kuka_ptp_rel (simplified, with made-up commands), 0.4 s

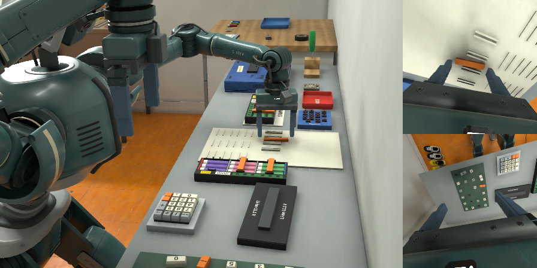R joints 160 52 -117 101 -44 112 -131, 319 -264 327, 0 0 -100, 0 100 0, 110. L joints 109 64 -112 93 -82 85 -54, 471 379 32, 0 0 -100, -99 -14 0, 78. Torso joints 263. Base. Camera 564 -907 577, -21 89 -39, 98 22 -4

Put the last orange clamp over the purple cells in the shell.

L: PTP_REL {A1 -1.05, A2 -0.33, A3 -0.24, A4 -0.47, A5 -0.11, A6 -0.75, A7 -0.20}
L: GRIP(38.0)
